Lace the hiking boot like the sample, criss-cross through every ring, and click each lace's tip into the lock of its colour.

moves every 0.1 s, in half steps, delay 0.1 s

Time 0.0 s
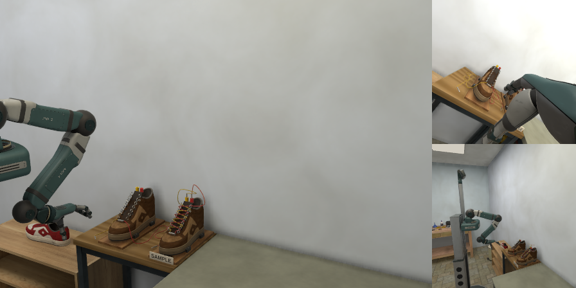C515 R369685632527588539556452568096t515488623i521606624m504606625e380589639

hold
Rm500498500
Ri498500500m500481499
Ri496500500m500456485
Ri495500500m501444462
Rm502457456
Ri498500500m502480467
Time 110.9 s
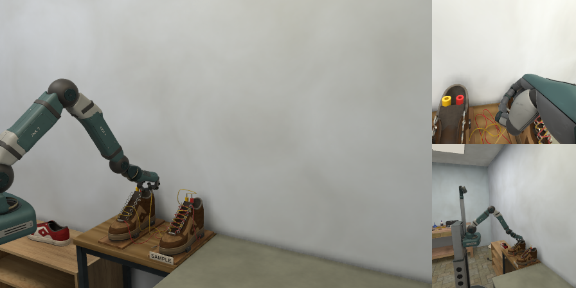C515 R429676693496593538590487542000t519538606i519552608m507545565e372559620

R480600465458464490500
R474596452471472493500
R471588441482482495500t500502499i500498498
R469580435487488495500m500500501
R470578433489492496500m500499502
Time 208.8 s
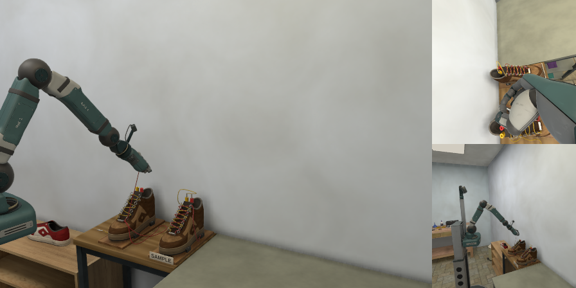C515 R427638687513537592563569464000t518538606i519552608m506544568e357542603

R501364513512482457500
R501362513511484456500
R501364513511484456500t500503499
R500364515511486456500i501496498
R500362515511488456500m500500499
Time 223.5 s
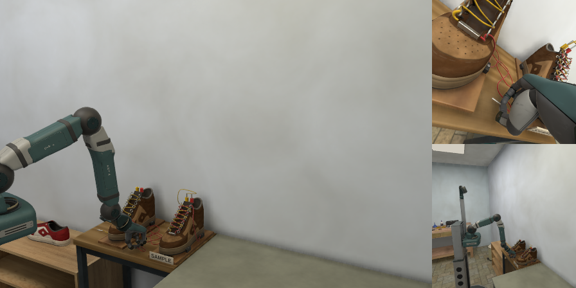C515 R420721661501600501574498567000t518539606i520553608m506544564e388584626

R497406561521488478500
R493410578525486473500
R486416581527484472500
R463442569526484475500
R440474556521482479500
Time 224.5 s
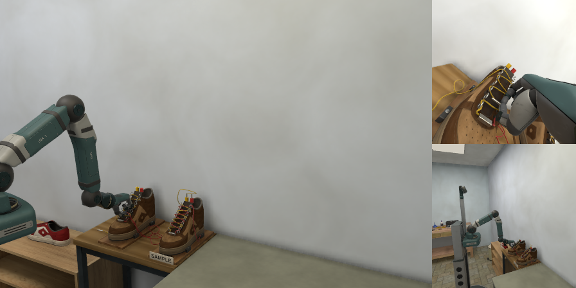C515 R405697689526590535550456575000t518539606i520553608m506544564e372575634

hold
hold
R500500500
hold
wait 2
R493500503500498500500
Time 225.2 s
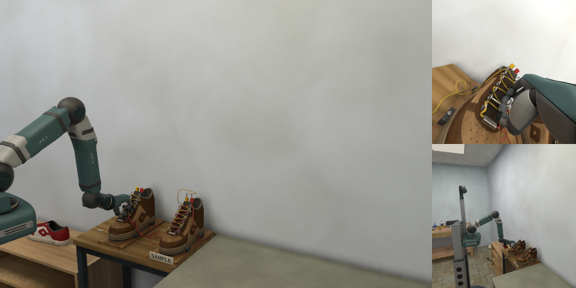C515 R405699691526590536549456575000t518539606i520553608m506544564e372577636

R485500507
R484502507500496500500
R484504509500496500500
R484506509500496500500
R484506509500496500500
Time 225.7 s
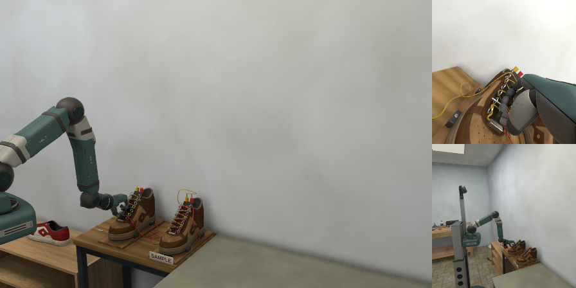C515 R401699693525590536547456577000t518539606i520553608m506544564e370578637

R490504507
hold
hold
Rt500502499i500497498m500500501
Ri500498499m500500502
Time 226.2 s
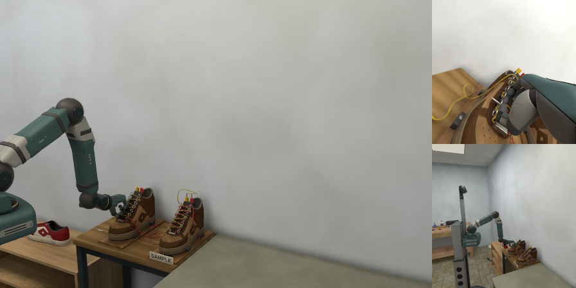C515 R400700694524590537546456577000t518539606i520553608m506544564e369578638

Rm500500503
hold
Rt501500500i500500499m500500502
Rt500497500i499505499m500500502
Rt500495501i499508500m500498505
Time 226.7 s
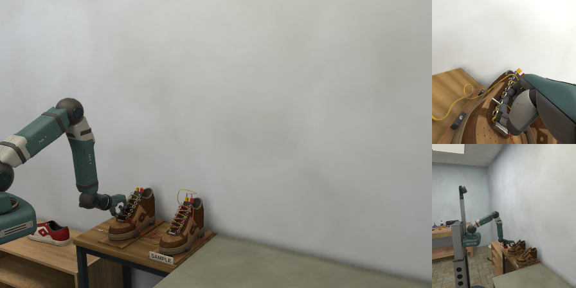C515 R400700694524590537546456577000t518538606i519554608m506544568e369578638

Rt500495501
Rt500495501m500499504
hold
Rm500501502
Rt501498500
hold
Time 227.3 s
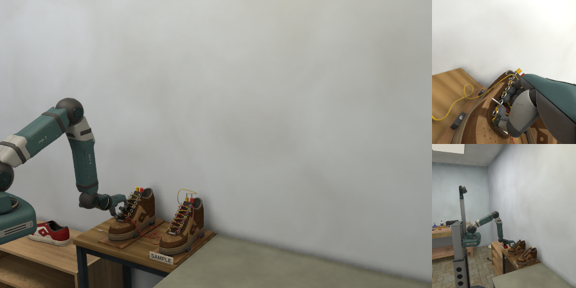C515 R400700694524590537546456577004t517532607i518560608m506543573e369578638

Rt501499500
R501500497
R500500496t501500500i499500499
R500498496
hold
Rt500501500
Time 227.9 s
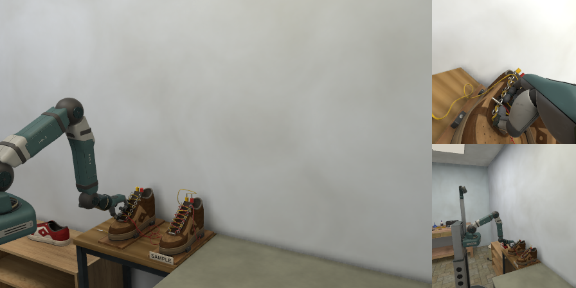C515 R400700693524590537546456577005t518532606i518561607m506543574e369578638

hold
Rt500503499i500498499m500500499
Rt500502499m500500497
Rt499500500i500500501m500500501
Rt500499501
R499498498
R495486494
R490476492503498497500
R477480497510492484500
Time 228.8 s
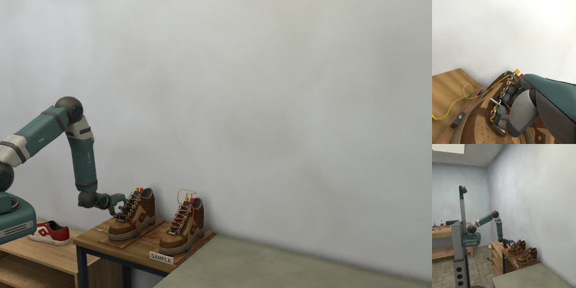C515 R399698692525590537546456577004t518533607i518561608m506543574e369577637

R468494508514486474500
R474510516514488474500
R487520519513492481500
R498524516507496490500
R507524515
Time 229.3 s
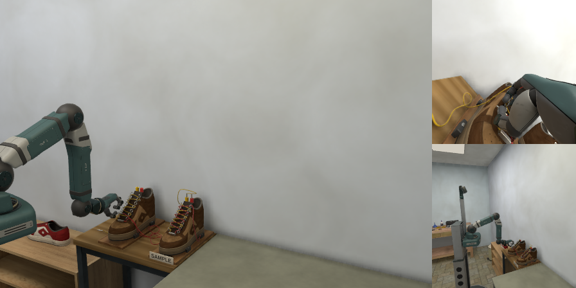C515 R394699696537579549529440575004t518533607i518561608m506543574e368584642

R506514508
hold
hold
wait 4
Rt500505500i501495500
hold
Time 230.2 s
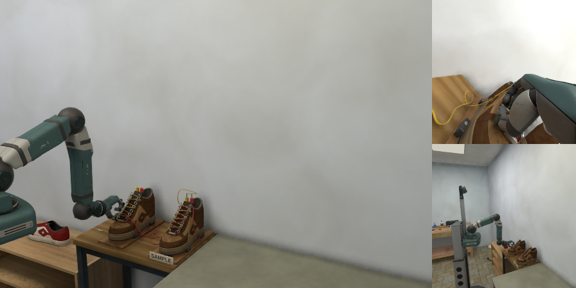C515 R395701697537579549529440575004t518533607i518561608m506543574e368588644

Ri500494500
Ri500494500
hold
Rt499497499i500499499
Rt500501498i501496497m500500499
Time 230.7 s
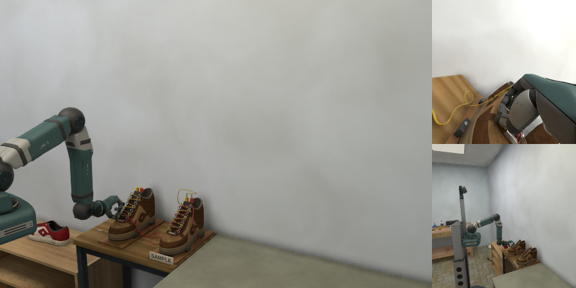C515 R395701697537579549529440575000t518538607i519553609m506543574e368588644

Rt500504498i501495497m500500497
hold
Rm500500497
Rm500500497
Rm500500497
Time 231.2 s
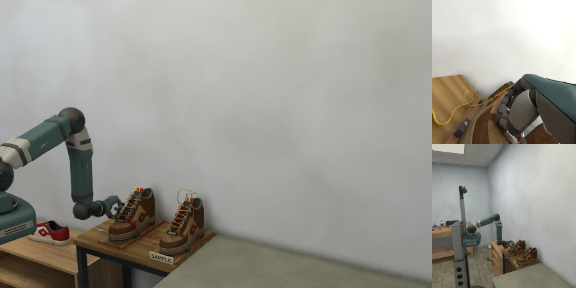C515 R395701697537579549529440575000t518538606i519551607m506543571e368588644

Rm500500497
R491498504500498500500
R475496513500494500500m500500497
R465482520505494506500
R462458524513498518500
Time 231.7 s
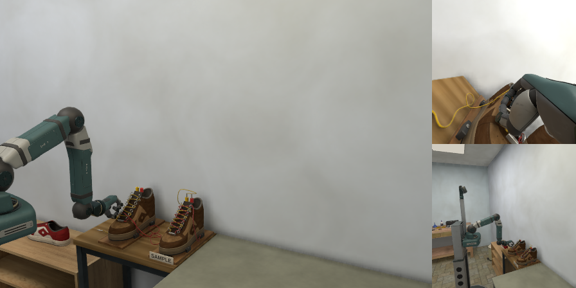C515 R393700698536579550527440575000t517538606i519551608m507543567e367587644

R469430523522504534500m500501498
R479408521531512550500
R487394519536516561500
R490390518537516562500
R492390517537514562500
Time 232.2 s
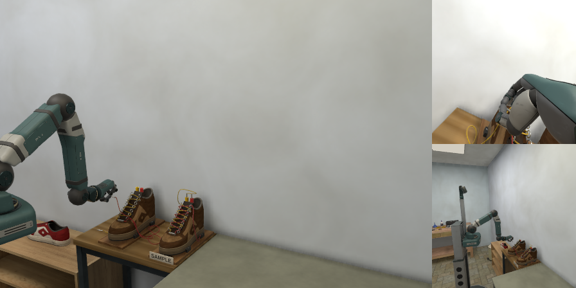C515 R385681705512574566554439559000t517538606i519551608m507544564e361573639

R492386517537514562500
R494378516534512557500
R499368513529510550500
R507362510524510544500
R510358508519508537500
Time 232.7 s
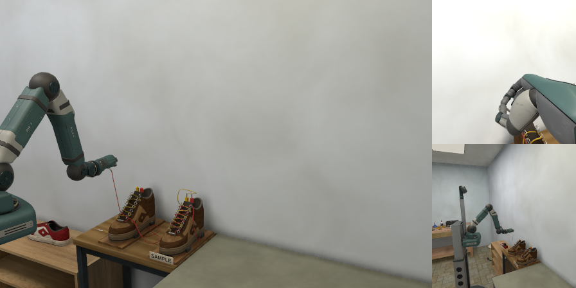C515 R383647710487549586587464534000t517538606i519551608m507544564e353552624

R512358508516508535500
R511356506515508533500
R511358506516508530500
R512358508517508532500
R512358508516506530500
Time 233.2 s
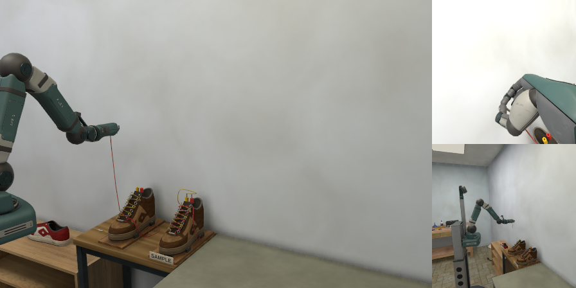C515 R385608712480529594597490524000t517538606i519551608m507544564e342537599

R511356506514506527500
R508356503512504521500
R505356502509502511500
R503354501508502503500
R502356499506500499500
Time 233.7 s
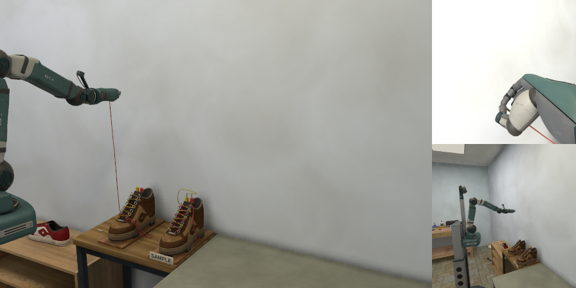C515 R387568714480513597598508519000t517538606i519551608m507544564e334532582

R502354499505500498500
R500354500505500498500
R500354500507500497500
R500354500507500497500
R502366499505500498500
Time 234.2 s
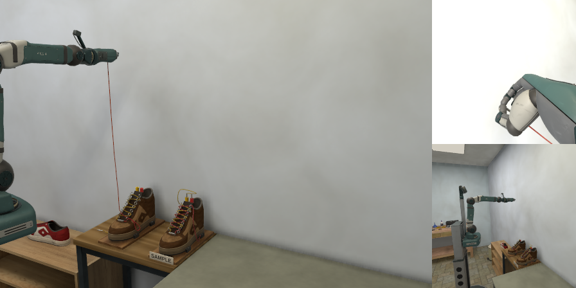C515 R387529714480508598598506520000t517538606i519551608m507544564e331532577

R502386499504500498500
R501406502
R501420502502500499500
R500446500
R502474499
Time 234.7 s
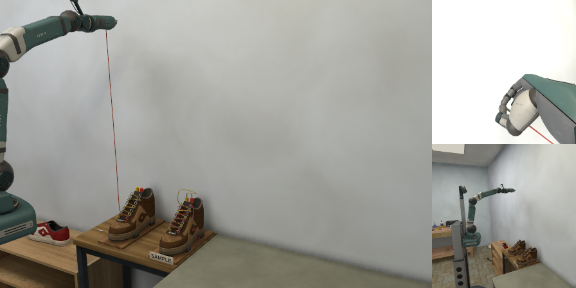C515 R387499714480506598598504520000t517538606i519551608m507544564e334532583

hold
hold
hold
hold
hold
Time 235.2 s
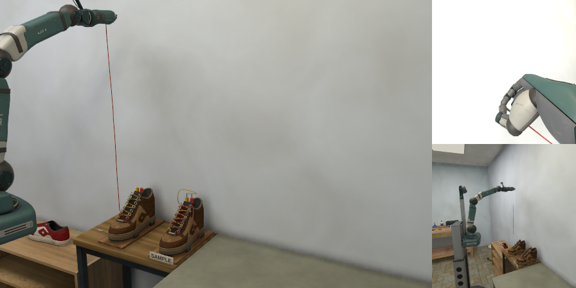C515 R387496714480506598598504520000t517538606i519551608m507544564e335533584

hold
hold
R504560509498500501500
R511618519
R513642525496500502500
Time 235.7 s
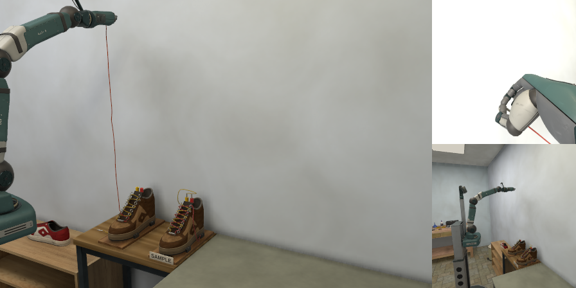C515 R388501714480506598598504520000t517538606i519551608m507544564e334532583

R513644525
R513644525496500502500
R513642523496500502500
R513644523494500501500
R511642519491500500500
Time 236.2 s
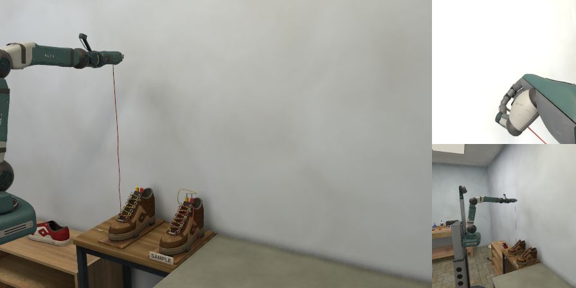C515 R391539721480508598598506519000t517538606i519551608m507544564e335533585

R506642513488498497500
R503640507485498491500
R500640504482498490500
R500642504482496490500
R500642504482496490500
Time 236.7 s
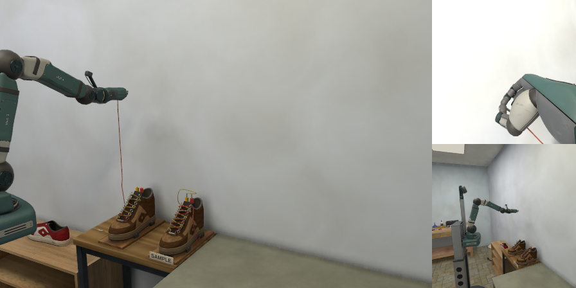C515 R393578724480520596598503520000t517538606i519551608m507544564e340535595

R502640504480496489500
R502642504480496489500
R502640504482496490500
R500640504482494490500
R497640503477492488500
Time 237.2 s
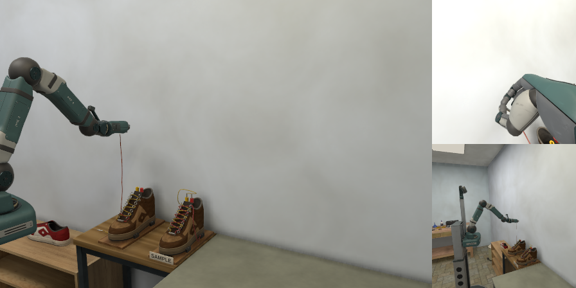C515 R393617725479538590597497524000t517538606i519551608m507544564e347542611

R492636501469486481500
R485628500459480472500
R479616498452472467500
R475606498449466464500
R473598499449462466500
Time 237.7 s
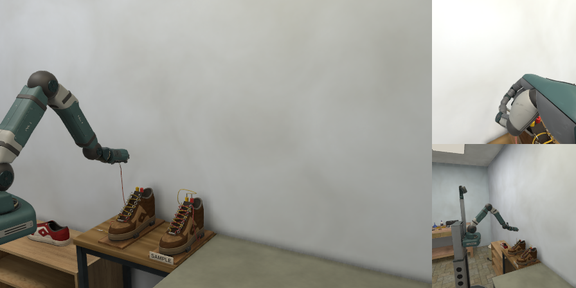C515 R390654725478569569590487541000t517538606i519551608m507544564e354554626

R473598499452458467500
R472600497452454467500
R471602493456454470500
R466602478463456475500
R465602461469462479500
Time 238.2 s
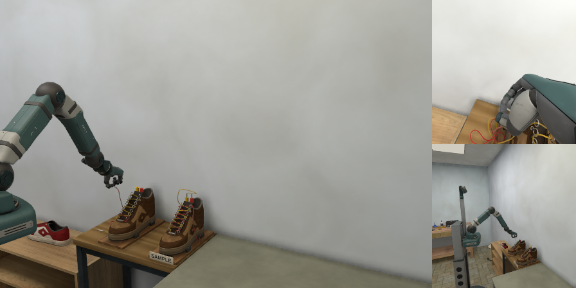C515 R382683722486596524563489577000t517538606i519551608m507544564e355565637

R467594447480472485500
R469586435489482490500
R469582431492486493500
R471582430492488493500
R474578437493488494500
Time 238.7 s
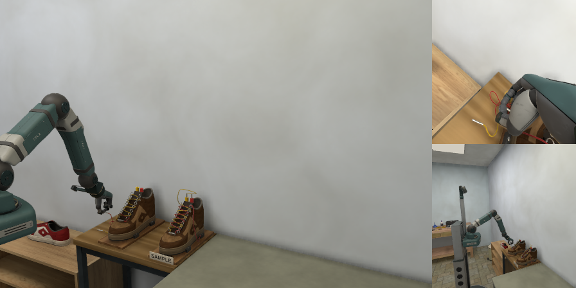C515 R374708707497600504541498591000t517538606i519551608m507544564e355576644

R477572449496490495500
R486556469497494497500
R495538489
R500520500
R500506500
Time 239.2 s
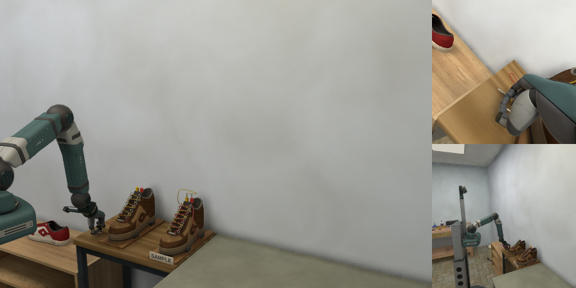C515 R370725696500600500534500594000t517538606i519551608m507544564e356587649

hold
hold
Rt500503499
Rt500501500i500499500
Rt500499500i500501500
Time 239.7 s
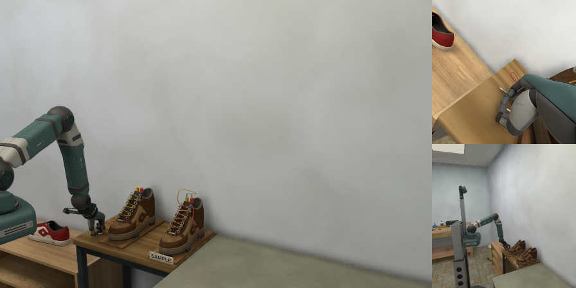C515 R370726696500600500534500594000t517538606i519551608m507544564e357587649

Rt500497500i499503500
Rt500495500i499505500
Rt500494500i499509500m500499504
Rt500498500i499507500m500500504
Rm500500504
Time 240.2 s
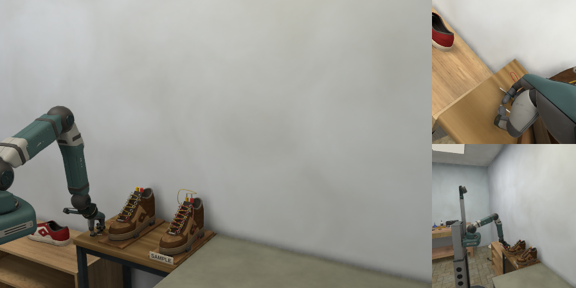C515 R370726696500600500534500594004t517532607i518558608m507544566e357587649

Rm500500506
hold
R502500499m500499504
R507500497500502500500m500500502
R515500495500504500500
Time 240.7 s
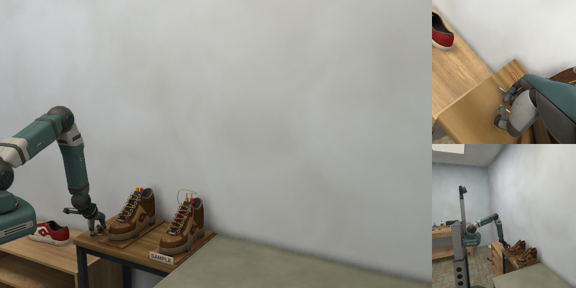C515 R370726696500600500534500594004t517533606i518561608m507543573e357587649

R517500494500504500500
R517500494500504500500
R519500494500504500500
R517502494500504500500
R511502495
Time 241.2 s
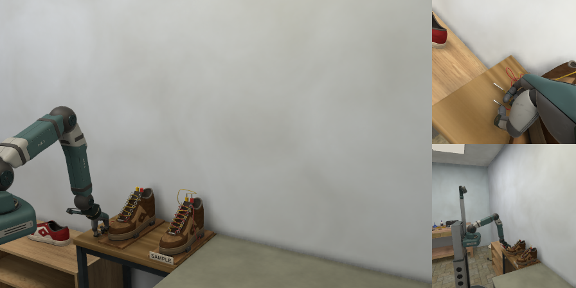C515 R374726694500600500538500593004t517533606i518561608m507543574e359587648

hold
hold
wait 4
Rt500505500i500495500
hold
hold
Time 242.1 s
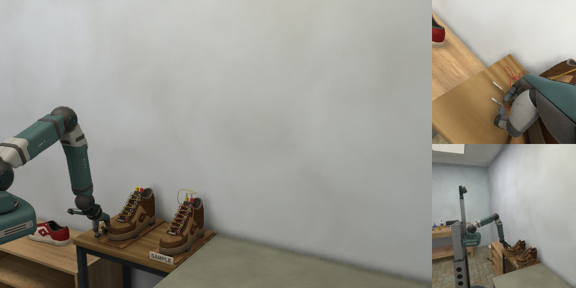C515 R375726694500600500538500592003t517534606i518560608m507543574e360588648

Ri500495500
Ri500495500
Rt500501500
Rt500503500i500495500
Rt500501500i500499500
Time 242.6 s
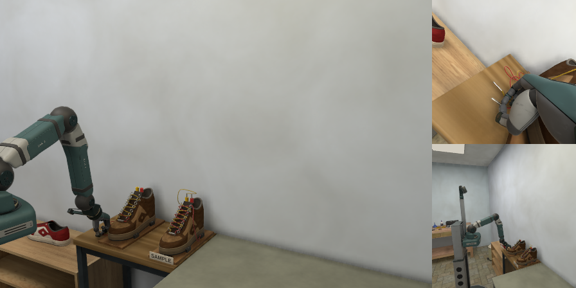C515 R375726694500600500538500592000t517538607i519553608m507543574e360587647

R500502500t501502499i501498499
Rt501504497i501495497m500500497
hold
Rm500500497
Ri501496498m500500497
